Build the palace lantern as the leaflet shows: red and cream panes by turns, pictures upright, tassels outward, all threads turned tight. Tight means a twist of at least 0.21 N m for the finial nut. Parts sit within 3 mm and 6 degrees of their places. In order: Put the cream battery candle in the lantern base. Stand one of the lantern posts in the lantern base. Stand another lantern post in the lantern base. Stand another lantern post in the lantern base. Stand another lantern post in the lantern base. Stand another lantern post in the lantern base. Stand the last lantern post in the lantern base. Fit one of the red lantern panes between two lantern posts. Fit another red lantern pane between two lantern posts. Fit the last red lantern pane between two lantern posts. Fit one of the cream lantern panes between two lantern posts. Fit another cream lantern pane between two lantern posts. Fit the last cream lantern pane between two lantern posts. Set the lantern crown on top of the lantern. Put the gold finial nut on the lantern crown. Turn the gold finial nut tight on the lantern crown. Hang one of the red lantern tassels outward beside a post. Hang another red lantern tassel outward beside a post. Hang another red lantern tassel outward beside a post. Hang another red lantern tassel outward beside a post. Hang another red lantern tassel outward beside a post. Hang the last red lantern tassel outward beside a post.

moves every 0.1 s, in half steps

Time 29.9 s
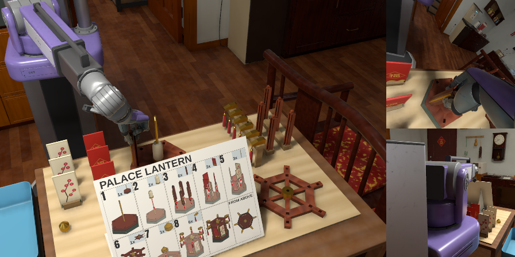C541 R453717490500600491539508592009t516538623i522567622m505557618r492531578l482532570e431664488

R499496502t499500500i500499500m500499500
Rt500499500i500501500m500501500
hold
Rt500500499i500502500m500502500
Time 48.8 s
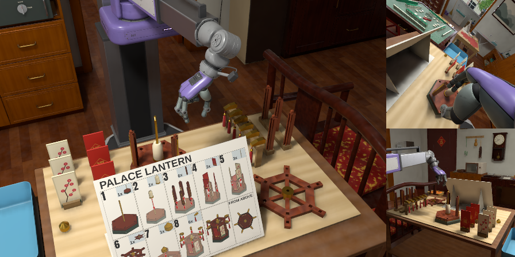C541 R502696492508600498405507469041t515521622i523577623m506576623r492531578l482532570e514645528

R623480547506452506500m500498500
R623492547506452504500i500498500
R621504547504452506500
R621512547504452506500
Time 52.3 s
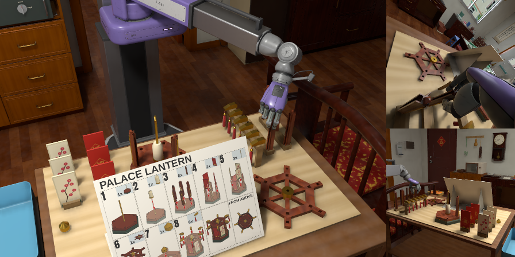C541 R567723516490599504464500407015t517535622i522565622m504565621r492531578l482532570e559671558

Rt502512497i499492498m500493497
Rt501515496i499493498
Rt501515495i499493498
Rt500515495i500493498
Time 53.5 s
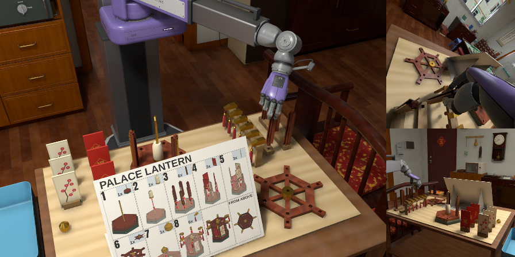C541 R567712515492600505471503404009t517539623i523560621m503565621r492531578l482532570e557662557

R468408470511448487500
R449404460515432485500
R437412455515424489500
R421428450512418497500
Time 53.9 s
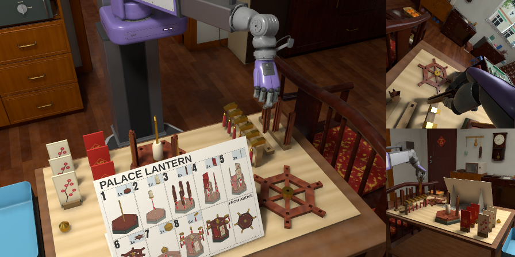C541 R557694507495599513519513403009t517539623i523560621m503565621r492531578l482532570e537644548

R411450449508416505500
R402474445499416512500
R398492444491418517500
R396506446481418519500
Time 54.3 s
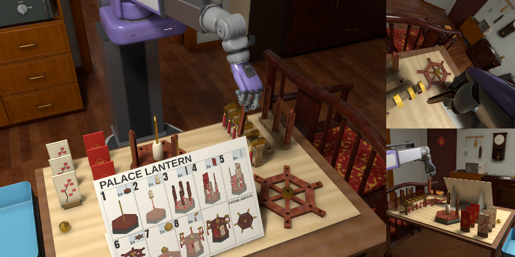C541 R537689495480598503569516429009t517539623i523560621m503565621r492531578l482532570e515638534

R393514448475420518500
R389518452473422512500
R387520456475422506500
R383522459482422501500
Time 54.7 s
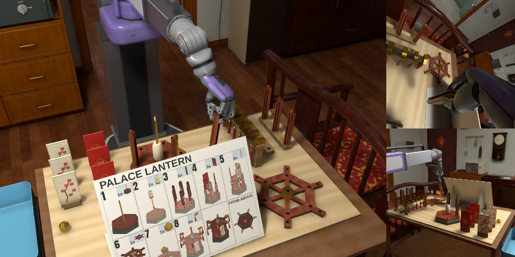C541 R515694484480594474596513474009t517539623i523560621m503565621r492531578l482532570e492643526

R380524465490424497500
R378526471498426496500
R377530477508426497500
R379532483518428499500
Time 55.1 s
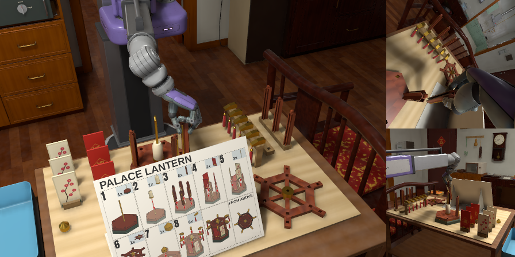C541 R491700478499595468596510526009t517539623i523560621m503565621r492531578l482532570e465649511

R383534487524434504500
R396532494525444508500
R414530500523456512500
R442526502519470511500
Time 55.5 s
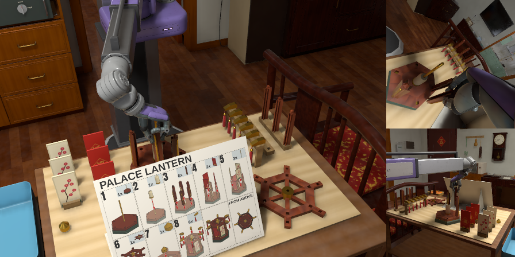C541 R473706478505598482581507558009t517539623i523560621m503565621r492531578l482532570e449654493

R462524503515480509500
R480526505510490507500
R492526503504496504500
R500518502
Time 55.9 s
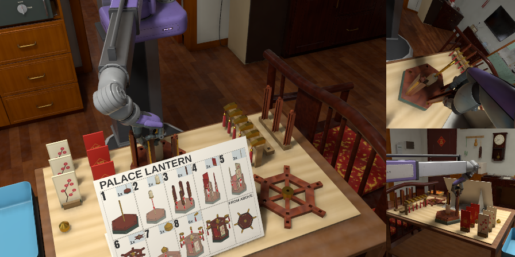C541 R467712478502599489575506566009t517539623i523560621m503565621r492531578l482532570e447659488

hold
hold
hold
R500498502500498502500
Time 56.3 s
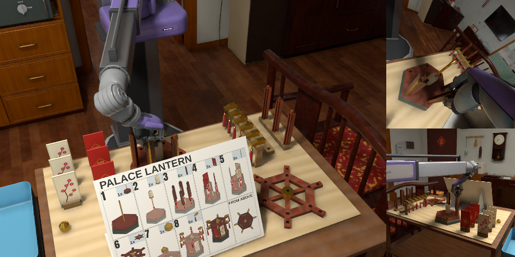C541 R468713478502599489575506566009t517539623i523560621m503565621r492531578l482532570e447660488

R502498500498496504500
R502502500498494506500
R502506500
R500508502
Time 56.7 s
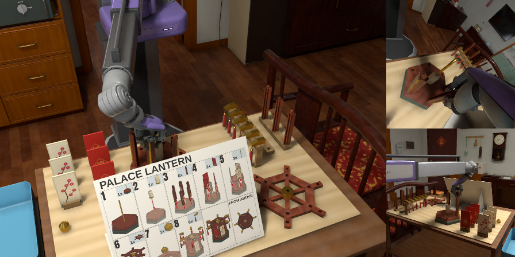C541 R468714478499599489573509568009t517539623i523560621m503565621r492531578l482532570e449660487

R500508502
R500510502
R500510502
R498508502
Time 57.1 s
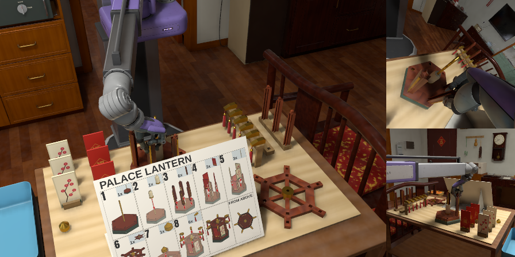C541 R468716478499599488573509568009t517539623i523560621m503565621r492531578l482532570e449663487

R498506504
hold
R500500502
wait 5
R500500502
hold
hold
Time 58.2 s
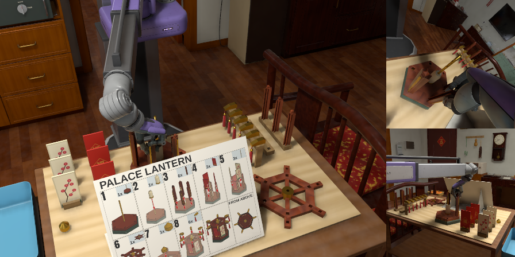C541 R468717478499599488573509568009t517539623i523560621m503565621r492531578l482532570e449664487

R500498502
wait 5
Rt499503499i500496499m500496499
R498496502t500501500i500499500m500499500
Rt500499500i500501500m500501500
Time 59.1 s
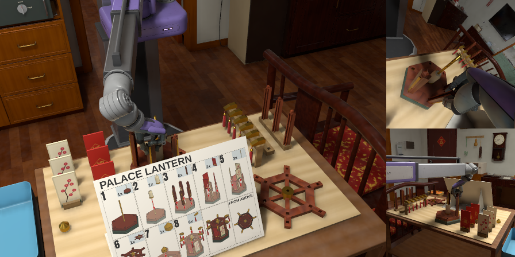C541 R468717478499599488573509568011t516537624i523560621m503565621r492531578l482532570e449663487

hold
Rt500500499i500502500m500502500
R500494502t500500499i500502500
R500480504t500496499i500505500m500505500
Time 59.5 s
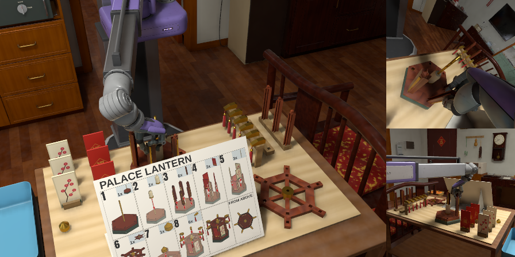C541 R468716478499599489573509568014t517536623i523562621m503568621r492531578l482532570e449663487

R500462504t499490499i500512502m501509501
R500444502t499485499i501516502m502512501
R500436502
R507448509500504500500m502504501
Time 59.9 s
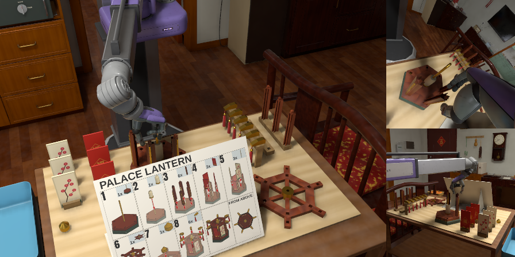C541 R468705478499599488573509568041t516522622i524578623m505579622r492531578l482532570e450655487

R519466517500508498500i500502500m501500500
R543482539496514494500i500499500m501498500
R566488559491522489500m500497500
R583492576479528484500t499500500i500498500
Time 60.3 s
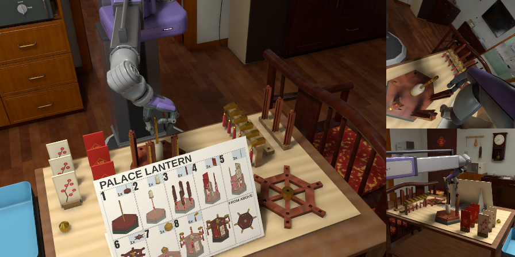C541 R479702487502599484581508558042t516521622i524578623m506577623r492531578l482532570e454651498

R590496585470530478500i500498500m500497500
R594500589464530475500i500497500
R596502587466530477500m500498500
R598504587479532486500
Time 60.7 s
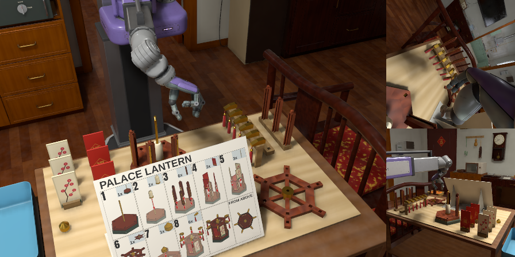C541 R496702501510592463591507540039t515521622i524575623m506575623r492531578l482532570e463653530

R600504585494534494500
R602504582510534499500
R603504580522536500500
R601504579528536500500
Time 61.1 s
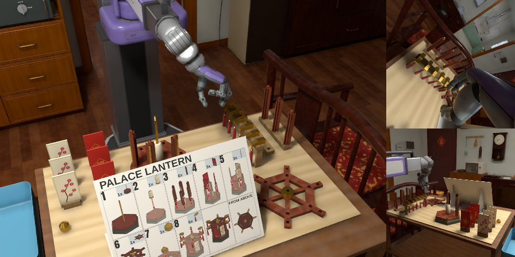C541 R520704520500595468599504513039t515521622i524574623m506574623r492531578l482532570e481654551

R599504577530534498500
R599506577530534496500
R597506577528534496500
R597508579525534494500
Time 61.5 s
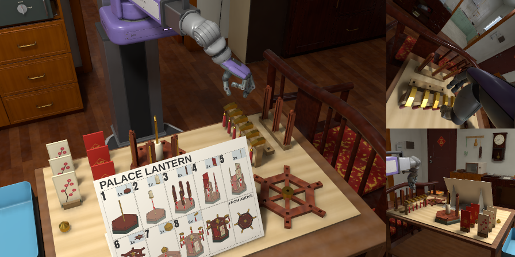C541 R540705537496599489599503489039t515521622i524574623m506574623r492531578l482532570e499655562

R599510579521534491500
R596512581515536491500
R593512579511534493500
R583514572504530494500
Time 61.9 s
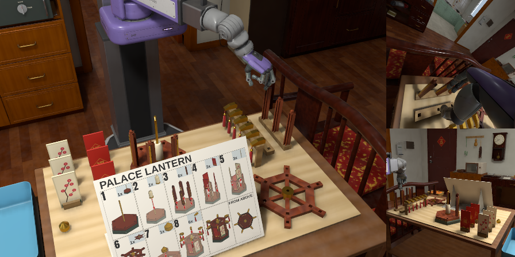C541 R561708553498600499594501465039t515521622i524574623m506574623r492531578l482532570e515657576

R568518557502524496500
R541524537500514496500
R519530517500506498500
R504540506
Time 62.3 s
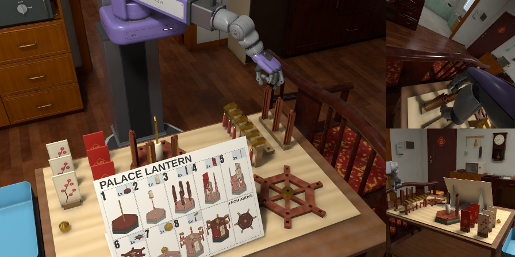C541 R568713560500600499590500457039t515521622i524574623m506574623r492531578l482532570e523662586

R498550500
R498546500
R498536500
R498518502
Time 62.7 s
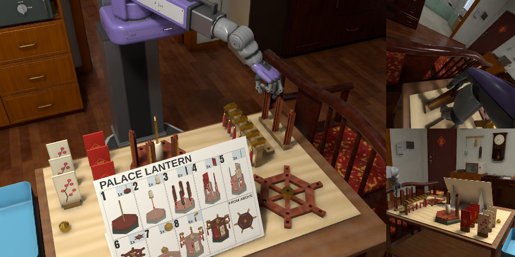C541 R569723560500600500590500457039t515521622i524574623m506574623r492531578l482532570e523670586

hold
hold
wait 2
R496498500
R496496498
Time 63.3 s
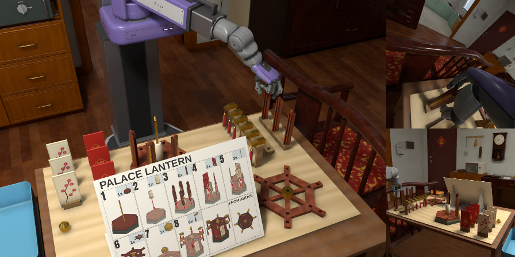C541 R568723560500600499590500457039t515521622i524574623m506574623r492531578l482532570e523670586

R496496498
hold
hold
Rt501507500i498497500m498496500
Rt501510500i499497500m498497501
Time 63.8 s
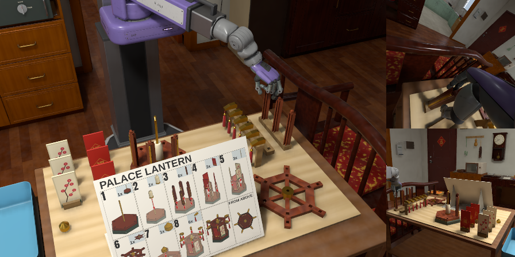C541 R568723560500600499590500457034t515523622i523573623m505573623r492531578l482532570e523670585

Rt501510500i499492499m498492498
Rt501510500i500492499m500492498
Rt501510500i500492499m500492498
Rt502510499i500492498m500493497
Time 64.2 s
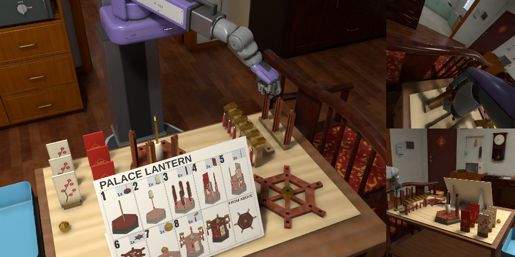C541 R568723560500600499590500457016t516534622i522566622m504565621r492531578l482532570e523670585

Rt502512498i499492498m500493497
Rt502515496m500493497
Rt501515495m501493497
Rt501515495m501493497
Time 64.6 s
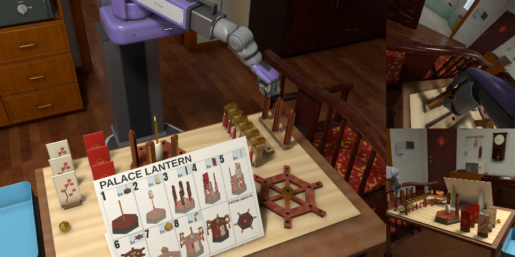C541 R568723560500600500590500457010t516537623i522566622m504558618r492531578l482532570e523670585

Rt500515495
hold
R498496500
R498480500
R496456500
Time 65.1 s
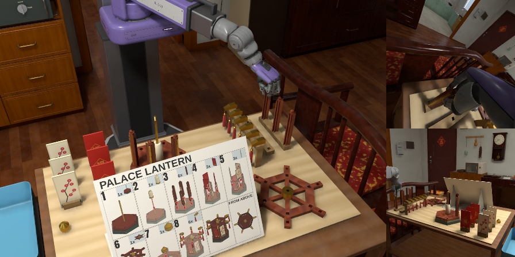C541 R568723560500600500590500457009t516538623i522566622m505558618r492531578l482532570e523669585

R490426497500502500500
R480404493500504500500
R457396481502506500500
R432400471502510500500
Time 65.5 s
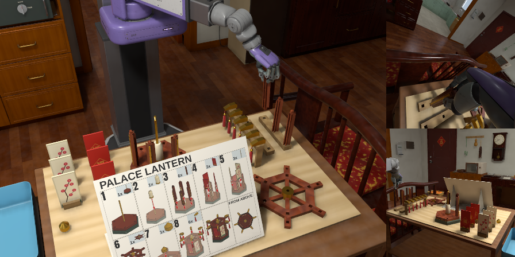C541 R564704558500600500589500455009t516537623i522566622m505557618r492531578l482532570e520655584

R409414459504514500500
R393430454504516500500
R383452447504518500500
R379468447504518502500
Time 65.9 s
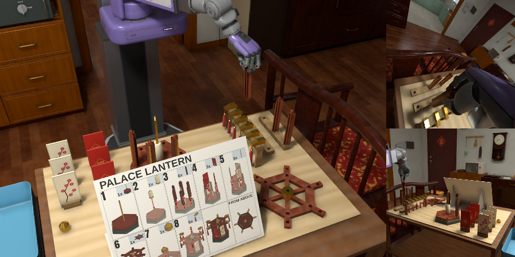C541 R547691550500600502585501447009t516537623i522566622m505557618r492531578l482532570e503643579

R376484445504520502500
R374496445504520502500
R372508443504520502500
R374516443504518502500
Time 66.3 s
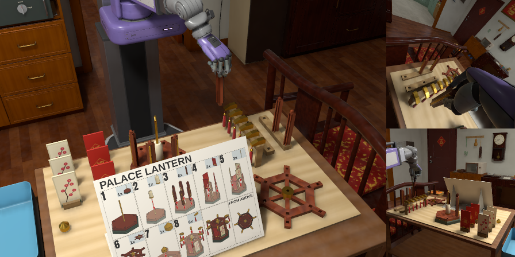C541 R519688538500600505575503434009t516537623i522566622m505557618r492531578l482532570e484642572

R374526445504518502500
R376534447504520500500
R378544447502520500500
R385550450502518502500
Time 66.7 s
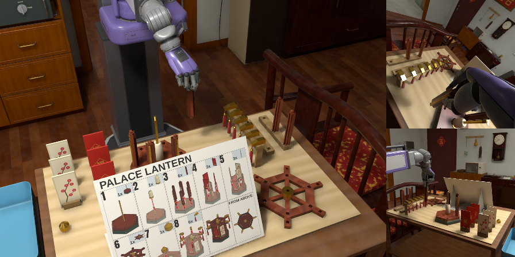C541 R494695526502600508566505425009t516537623i522566622m505557618r492531578l482532570e465647565

R397556454502516502500
R411556461502514502500
R436550473502510502500
R459542483500506502500
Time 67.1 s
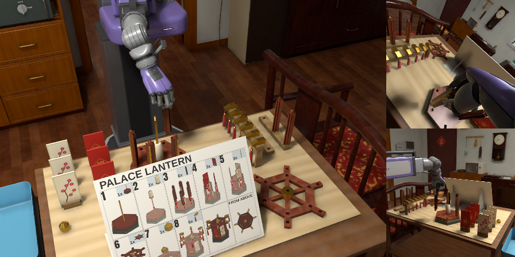C541 R477706519502599510559507419009t516537623i522566622m505557618r492531578l482532570e453655559

R479538490
R492532497
R498520500
R500506502500500500500
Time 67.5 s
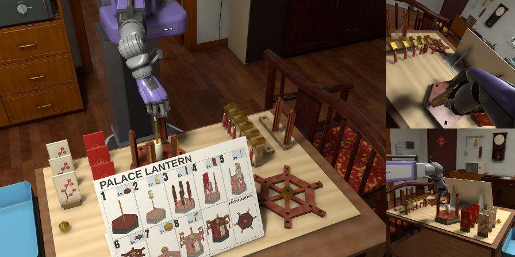C541 R474713517502600510558507419009t516537623i522566622m505557618r492531578l482532570e451661558

hold
R498498502
hold
R498500502498496504500
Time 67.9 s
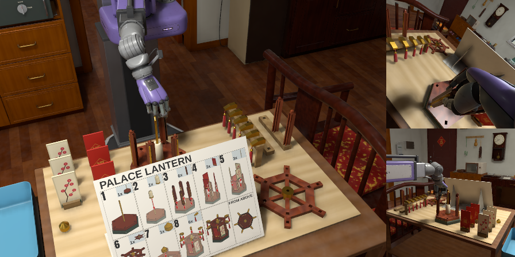C541 R474713517502600510558507419009t516537623i522566622m505557618r492531578l482532570e451661558

R500502502498492506500
R500506500498492506500
R500508500
R500510502
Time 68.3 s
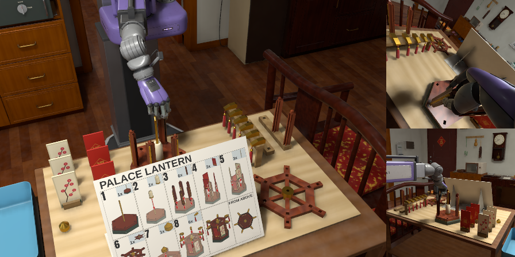C541 R474714517498600508561508421009t516537623i522566622m505557618r492531578l482532570e452661558

R500510502
R498512500
R498510500
R498508502
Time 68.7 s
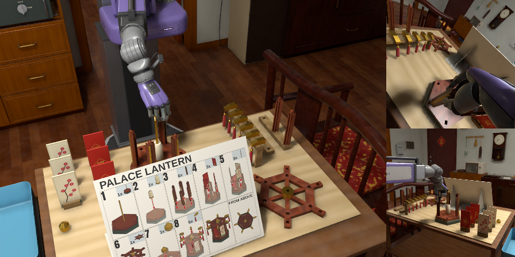C541 R474717517498600508561508421009t516537623i522566622m505557618r492531578l482532570e452663558

R500506502
hold
R498498500
hold
hold
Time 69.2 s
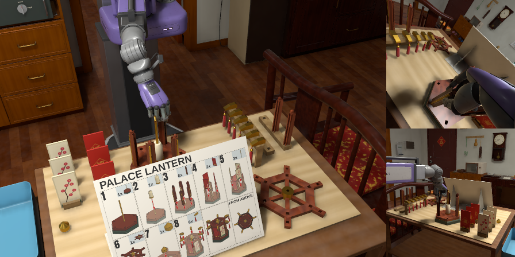C541 R474717517498600508561508421009t516537623i522566622m505557618r492531578l482532570e452664558

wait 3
R500498502t499505498i500494499m500497498
Rt500501500i500499500m500499500
Rt500499500i500501500m500501500
hold
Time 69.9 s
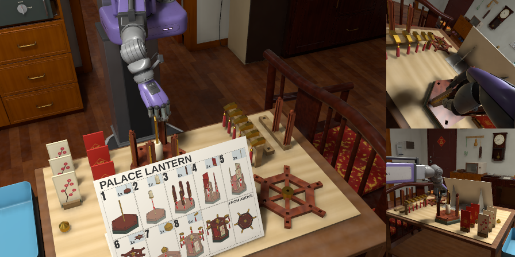C541 R474717517498600508561508421012t516535624i522566622m505557618r492531578l482532570e452664558

Rt500500499i500501500m500501500
R498494500i500501500m500501500
R498480500t500497499i500504500m500504500
R500462502t500491499i500510500m500511502
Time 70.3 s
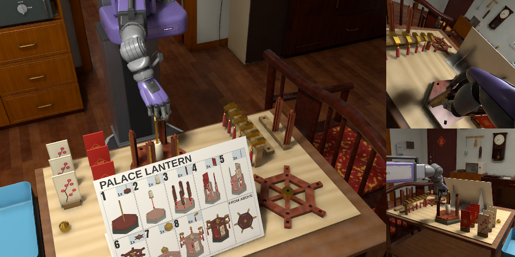C541 R474714517498600508561508421016t516534623i522570622m505561618r492531578l482532570e452662558

R500444502t499486500i501513501m501516504
R502438502t499488500m501514504
R510448503500504500500i501505500
R526466506500508500500t500497499i501500500m501503501
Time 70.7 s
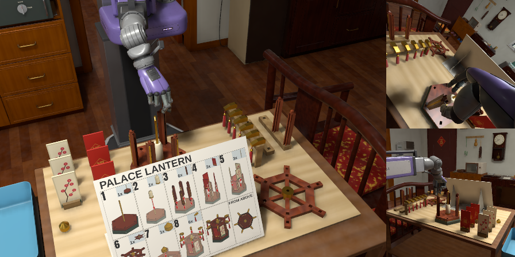C541 R475704518498600508559508420042t515521623i523581623m506576623r492531578l482532570e453654558

R557482514500518500500i500498500m501500501
R587490522500526500500i500498500m500498500
R610496528500532500500i500497500m500498500
R622498529498534500500i500497500
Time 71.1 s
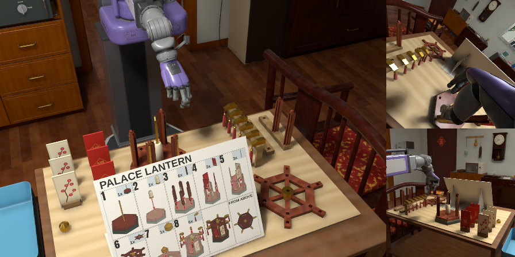C541 R494702522499600508543508410041t515521622i524578623m506574623r492531578l482532570e468651564

R628502531498536500500i500497500
R626504531500536500500i500497500
R626506531500536500500i500497500
R624506529500536500500
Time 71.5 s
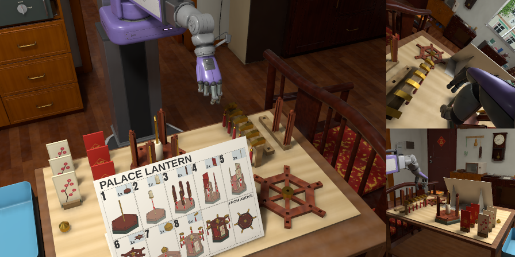C541 R517703527500600508522508403039t515521622i524575623m506574623r492531578l482532570e494652571

R624508529500538500500
R624508529500538500500
R626510531500536500500
R624510531500536500500
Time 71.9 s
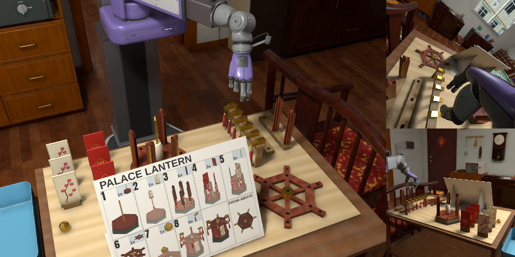C541 R547705534501600508492508401038t515521622i524574623m506574623r492531578l482532570e523654576

R622512529500536500500
R620514529500534500500
R606518526500530500500
R589520522500526498500
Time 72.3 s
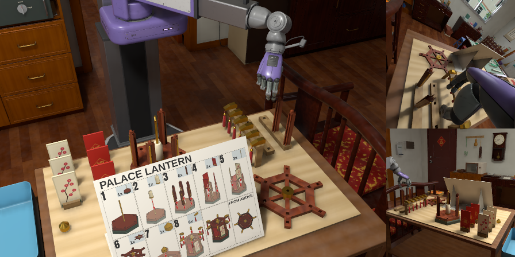C541 R571709540502600507469507405038t515521622i524574623m506574623r492531578l482532570e551657579

R557524514500518498500
R525532508
R506544502502502500500
R500550502
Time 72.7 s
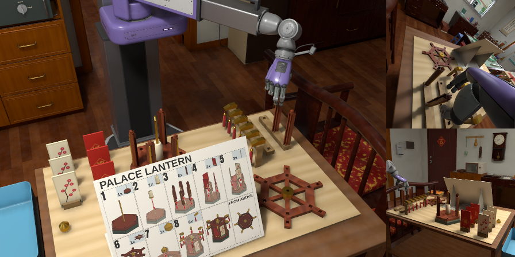C541 R576716541503600507463507407038t515521622i524574623m506574623r492531578l482532570e561663579

R498546500
R498534500
R496518500
R498506502
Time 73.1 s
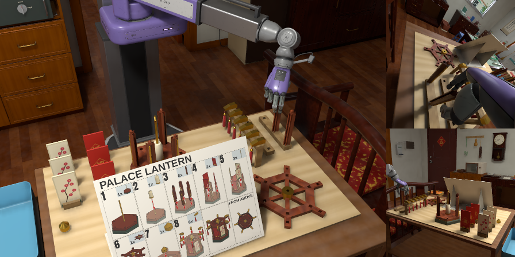C541 R576724541503600507463508407038t515521622i524574623m506574623r492531578l482532570e561669579

hold
hold
Rt501507500i498497500m498496500
Rt500510500i499497500m498497501
Rt500510500i499492499m498492498
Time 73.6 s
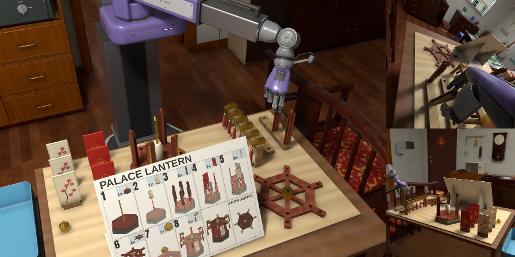C541 R577724541503600507463508407031t516525622i522572623m505572623r492531578l482532570e561669579

Rt501510500i500492499m499492498
Rt502510500i500492499m500492498
Rt502510499i500492498m500493497
Rt502511498i499492498m500493497
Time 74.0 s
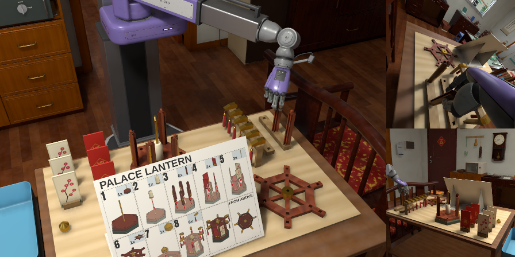C541 R577724541503600507463508407013t517536622i522563622m504565621r492531578l482532570e561669579

Rt501514496i499492498
Rt501515495i499493497
Rt500515495i499493498
Rt499515495
hold
R498494500t499516495
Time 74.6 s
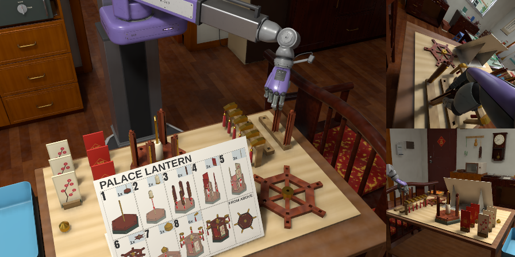C541 R577724541503600507463508407009t516538623i521559621m503565621r492531578l482532570e561669579

R498478500
R496460500
R490452497
R482452493
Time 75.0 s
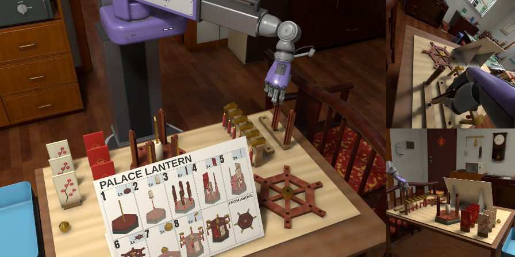C541 R576716541503600507463508407009t516538623i521560621m503565621r492531578l482532570e560664579

R463444481502498498500
R440430468502496496500
R417420458504496494500
R405418455
